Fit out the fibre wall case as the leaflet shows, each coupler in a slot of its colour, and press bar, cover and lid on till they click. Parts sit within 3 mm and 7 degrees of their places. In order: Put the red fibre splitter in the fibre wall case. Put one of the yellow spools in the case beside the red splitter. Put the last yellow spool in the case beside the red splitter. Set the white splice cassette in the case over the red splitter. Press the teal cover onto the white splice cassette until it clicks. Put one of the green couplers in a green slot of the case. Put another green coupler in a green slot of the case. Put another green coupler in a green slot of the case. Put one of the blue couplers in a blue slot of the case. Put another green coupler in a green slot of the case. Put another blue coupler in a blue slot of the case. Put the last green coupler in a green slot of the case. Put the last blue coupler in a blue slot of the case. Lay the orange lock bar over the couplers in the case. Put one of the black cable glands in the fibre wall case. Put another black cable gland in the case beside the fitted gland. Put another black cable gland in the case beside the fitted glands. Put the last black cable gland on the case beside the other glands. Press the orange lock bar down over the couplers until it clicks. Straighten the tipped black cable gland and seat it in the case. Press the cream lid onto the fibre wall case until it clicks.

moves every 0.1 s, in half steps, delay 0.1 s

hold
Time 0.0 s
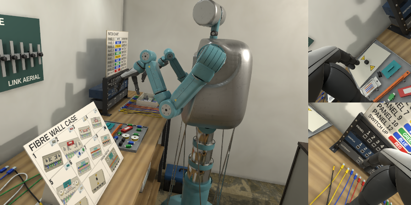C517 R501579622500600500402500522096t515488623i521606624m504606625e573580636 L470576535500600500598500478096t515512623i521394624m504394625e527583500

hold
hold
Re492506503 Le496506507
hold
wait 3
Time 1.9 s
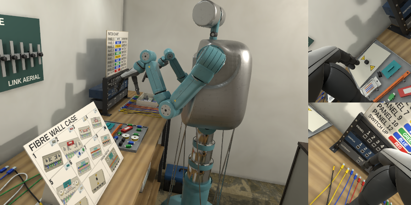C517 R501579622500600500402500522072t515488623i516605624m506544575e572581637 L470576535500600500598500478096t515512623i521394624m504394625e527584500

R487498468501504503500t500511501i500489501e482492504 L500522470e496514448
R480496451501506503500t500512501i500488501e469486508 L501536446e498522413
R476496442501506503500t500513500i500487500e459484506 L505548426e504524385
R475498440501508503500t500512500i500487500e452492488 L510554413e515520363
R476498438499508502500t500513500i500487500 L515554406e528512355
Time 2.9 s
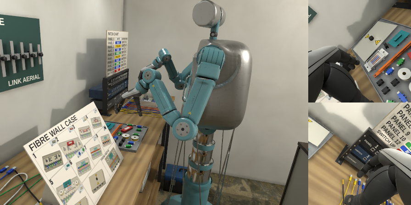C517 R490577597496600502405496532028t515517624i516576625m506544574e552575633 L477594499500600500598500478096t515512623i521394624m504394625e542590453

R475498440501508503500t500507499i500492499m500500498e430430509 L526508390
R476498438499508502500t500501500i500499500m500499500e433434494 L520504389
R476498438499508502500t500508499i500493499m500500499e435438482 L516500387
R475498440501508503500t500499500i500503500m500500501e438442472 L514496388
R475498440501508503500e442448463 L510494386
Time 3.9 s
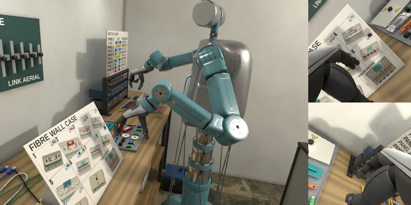C517 R477576563492600505412491546024t515520624i515575626m506544574e519545617 L487594438500600501598500478096t515512623i521394624m504394625e575574425

R474496437500506504500e472468438 L504492405
R478498443501506503500e474462441 L505494421
R480498451501506503500e479462449 L504494437
R486498466e487472464 L502496458
R495498484500502500500
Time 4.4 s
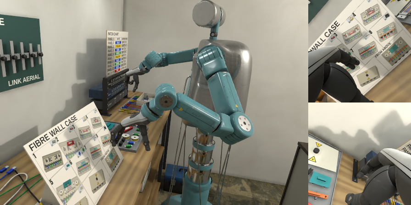C517 R471576549490599506415488551024t515520624i515575626m506544574e513538605 L488592418500600501598500478096t515512623i521394624m504394625e575571422

L499500497
hold
hold
hold
R500502500
R500506500e503522499
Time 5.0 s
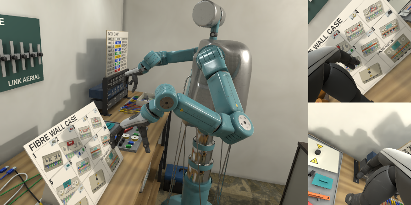C517 R471576547490599506415488552024t515520624i515575626m506544574e513536602 L488592415500600500598500478096t515512623i521394624m504394625e575570421

R498512499e504536497 Le497508496
R498518499e502540496 L500498500e496510495
R500520500e501536498 Le497512494
R500524500e497530501 Le495516493
R499528502e494526503 Le493520492
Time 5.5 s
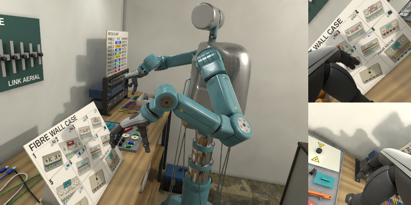C517 R471581547490599506415488552024t515520624i515575626m506544574e513545602 L488592415500600500598500478096t515512623i521394624m504394625e574573420

R500532500e492526503 Le491522491
R500534500e491528504 L500498500e489522490
R500536500e489528503 Le488524489
R500540500e489530503 Le485526490
R500542500e489532503 Le485526490
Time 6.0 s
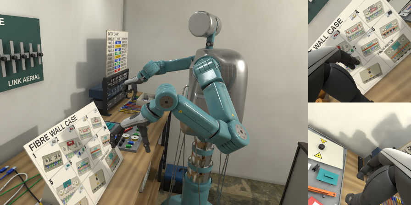C517 R471590547490599506415488552024t515520624i515575626m506544574e510553603 L488592415500600500598500478096t515512623i521394624m504394625e571579417

R500544500e487530502 Le485524490
R500546500e487530504 Le485524490
R498546499e487532504 Le483524489
R500548500e487532504 Le483526489
R500546500e485532503 Le480526490
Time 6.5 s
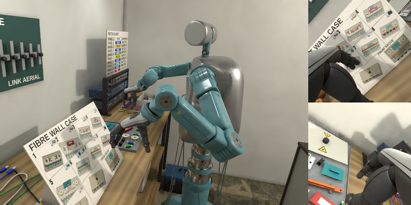C517 R470601547490599506415488552024t515520624i515575626m506544574e508559603 L488592415500600500598500478096t515512623i521394624m504394625e568585415

R500544500e485532503 Le480526490
R500542500e485532503 L500500500e480526490
R500542500e483530502 Le478524491
R500540500e483530502 Le478524491
R500538500e484530501 Le478524491
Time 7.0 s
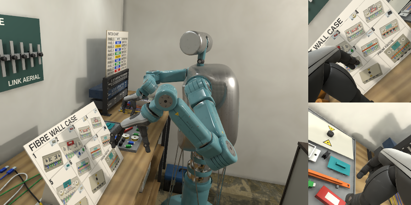C517 R470613547490599506415488552024t515520624i515575626m506544574e504568604 L488592415500600500598500478096t515512623i521394624m504394625e563591413

R500536500e484528501 Le477522492
R500532500e484526501 Le477522492
R500530500e484524501 L500502500e479518493
R500526500e488520501 Le483514493
R500522500e491514500 Le487510495
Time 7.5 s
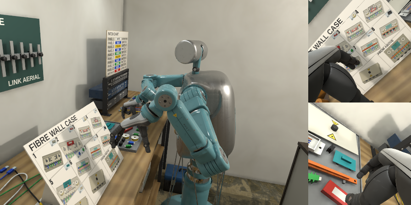C517 R470621547490599506415488552024t515520624i515575626m506544574e500575604 L488592415500600500598500478096t515512623i521394624m504394625e557597411

R500516500e494510499 Le490508497
R500514500e496508500
R500508500e496506500 L498502499
Re498502499
hold
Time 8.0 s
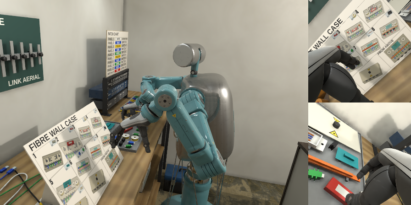C517 R470625547490599506415488552024t515520624i515575626m506544574e498578604 L488592415500600500598500478096t515512623i521394624m504394625e554599410

hold
hold
R500502500
hold
R500508500
R498522499e498498499
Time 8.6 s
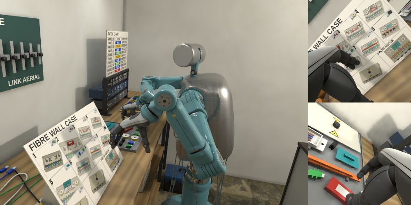C517 R471625547490599506415488552024t515520624i515575626m506544574e498578604 L488592415500600500598500478096t515512623i521394624m504394625e554599410

R498536499e499504497
R498542499
R500542500499500502500
R500534500
R500522500e504522502
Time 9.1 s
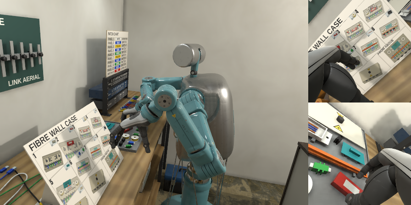C517 R470633547489599506415488552024t515520624i515575626m506544574e498580603 L488592415500600500598500478096t515512623i521394624m504394625e554599410

R500510500
hold
Rt500499501
Rt500504501i500493500
hold
Rt500505500i500493500
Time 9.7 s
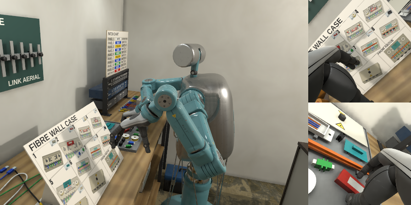C517 R470635547489599506415488552021t515521625i515571626m506544574e498583603 L488592415500600500598500478096t515512623i521394624m504394625e554599410

Rt500506500i500493500
Rt500506500i500493500
Rt500502499i500497499
Rt501509498i502491497m500500499
Rt502516496i503484495m500500497
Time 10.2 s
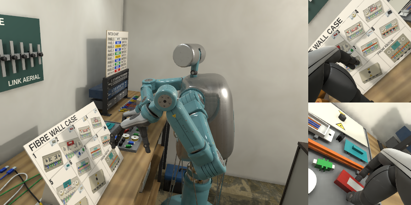C517 R470635547489599505415488552016t515524625i515566626m506544574e498583603 L488592415500600500598500478096t515512623i521394624m504394625e554599410

Rt502522494i503480493
Rm500500497
Rm500500497
Rm500500497
Rm500500497
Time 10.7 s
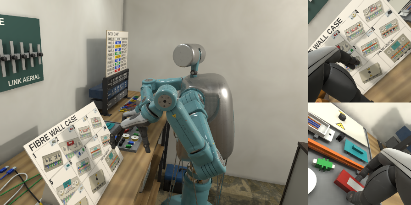C517 R470635547489599506415488552014t515524624i515564625m507544569e498583603 L488592415500600500598500478096t515512623i521394624m504394625e554599410

hold
Rm500500497
R499502502
R499482502m500500497
R499458502e495464502
R501432507500496500500m500501498e494424508
R502416517e497394519
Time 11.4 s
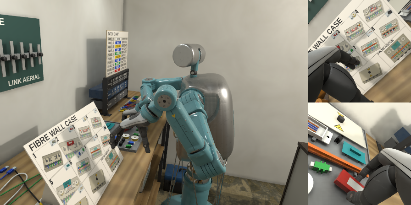C517 R470632547489599506415488552014t515524624i515564625m507544564e498580604 L488592415500600500598500478096t515512623i521394624m504394625e554599410

R506428548501494498500e510388546
R511450578501494498500e523408577
R513474600501494498500e532450603
R514490607499494497500e540492613
R513500608501494498500e549506618
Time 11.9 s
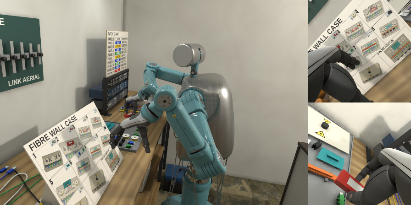C517 R473616565489599505412488547015t515524624i515564625m507545563e504558625 L488592415500600500598500478096t515512623i521394624m504394625e554599410

R513502608500494500500e561500608
R513500608500494500500
R513498608501496498500
R515500609501496498500
R514500607501494498500
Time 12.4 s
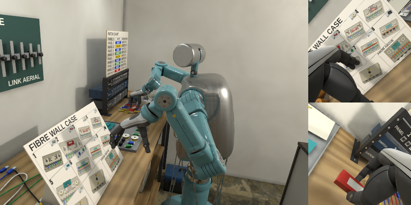C517 R476616590490599505410489542015t515524624i515564625m507545563e518558648 L488592415500600500598500478096t515512623i521394624m504394625e554599410

R514500607501494498500e614508580
R513500608501494498500e620508567
R513500608500494500500
R515500609500494500500
R515500609500496500500
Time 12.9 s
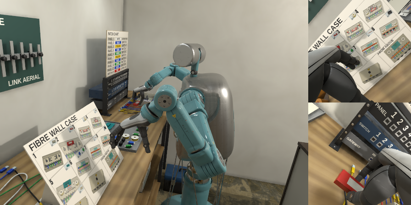C517 R480616621490599504408490537015t515524624i515564625m507545563e555563670 L488592415500600500598500478096t515512623i521394624m504394625e555599410

R513500608500496500500
R514502607500494500500
R513500608501494498500
R515500609501494498500
R513500608500494500500
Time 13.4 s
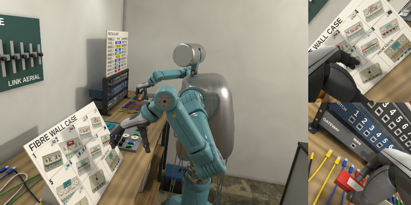C517 R483616647491600503406490533015t515524624i515564625m507545563e575568672 L488592415500600500598500478096t515512623i521394624m504394625e555599410

R514500607500494500500
R516500608500494500500
R516500608501494498500
R513500608501494498500
R512500606502494501500
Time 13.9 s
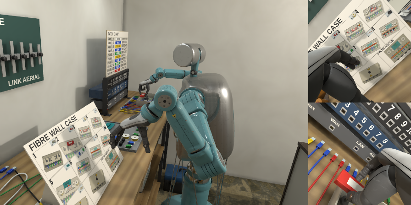C517 R487616678492600502404491527015t515524624i515564625m507545563e587571671 L488592415500600500598500478096t515512623i521394624m504394625e555599410

R513502604502494501500
R513512592501494498500
R509524574501494498500
R505536546
R504540522502498501500
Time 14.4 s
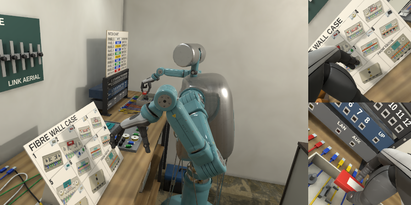C517 R490620702492600502403492522015t515524624i515564625m507545563e584570671 L488592415500600500598500478096t515512623i521394624m504394625e555599410

R503528508
R501512503
hold
hold
hold
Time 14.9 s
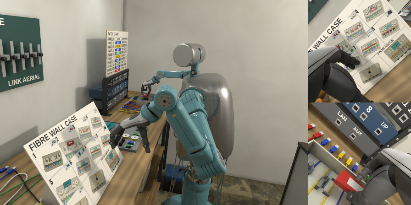C517 R490625703492600502403491521015t515524624i515564625m507545563e584571671 L488592415500600500598500478096t515512623i521394624m504394625e555599410

R498510499501500498500
R496522498
R498530499501500498500
R500530500501500498500
R500530500501500498500
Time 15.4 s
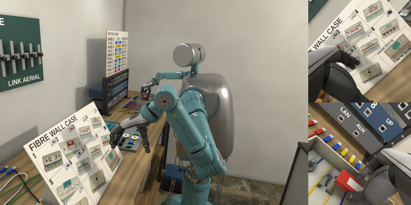C517 R490630703493600503403493521015t515524624i515564625m507545563e582571672 L488592415500600500598500478096t515512623i521394624m504394625e555599410

R498530499
R500528500
R502522501
R501512498
hold
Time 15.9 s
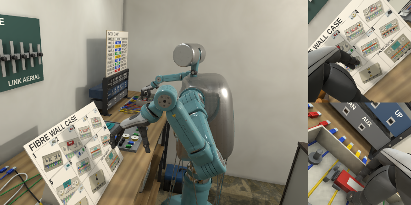C517 R490636703494600503403493521015t515525624i515564625m507545563e581572672 L488592415500600500598500478096t515512623i521394624m504394625e555599410

R500502500
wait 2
Rt501511498i501491498
Rt500501500i500499500
Rt500499500i500501500
Rt500499500i500501500
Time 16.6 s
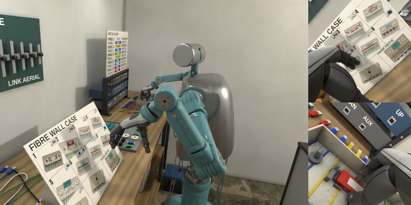C517 R490636703493600503402493521016t515524625i515564626m507545563e581572672 L488592415500600500598500478096t515512623i521394624m504394625e555599410

R500500500t500498500i500502500
Rt500498500i500503500
Rt500497500i500503500
Rt500499500i500504500
Rt500501500
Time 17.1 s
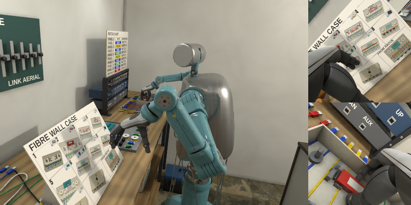C517 R490636703493600503403493521020t514520625i515566626m507545563e581572672 L488592415500600500598500478096t515512623i521394624m504394625e555599410

hold
Ri500504500
hold
R498498499t500499500i499505500
R500496500i499506500
R500480500i499509500m500499503
R500458500i500509500m500499507
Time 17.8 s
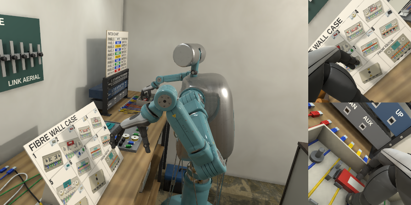C517 R491636703493600503402493521021t515521625i515569625m507545563e582572672 L488592415500600500598500478096t515512623i521394624m504394625e555599410

R497436494500498500500t500497500i500511499m500499507
R495418484500494500500t501493500i501513499m499500506
R495424461499490497500i500504500m499500504
R492448428499486497500i500499501
R489474404499484497500t500499500i500496501m500500502
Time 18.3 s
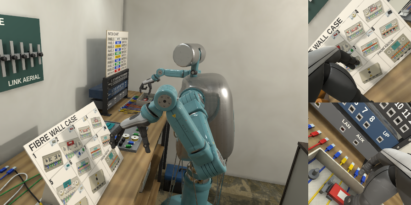C517 R490619697494600503402493516034t515515625i515583625m506544573e585570671 L488592415500600500598500478096t515512623i521394624m504394625e555599410

R488490392498484499500
R489498391498486499500
R488500390498486499500
R488500390498484499500
R488500390498484499500
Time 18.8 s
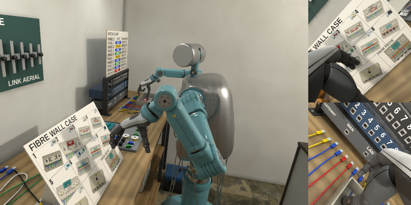C517 R487617666494600502400494501032t515514625i515579625m506544574e585570671 L488592415500600500598500478096t515512623i521394624m504394625e555599410

R488500390499484497500
R488500390499484497500
R487500392500484500500
R487502392500484500500e448494504
R488502390498486499500e438488502
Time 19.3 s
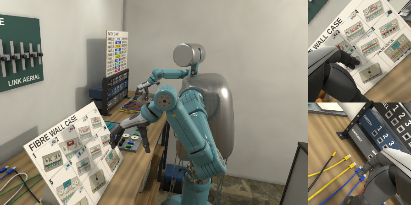C517 R484617637495600501401496487032t515514625i515579625m506544574e575569672 L488592415500600500598500478096t515512623i521394624m504394625e555599410

R488498390498486499500e431486498
R489500391499484497500e422488493
R489500391499484497500e417492490
R488500390498484499500e410490482
R487500392500484500500
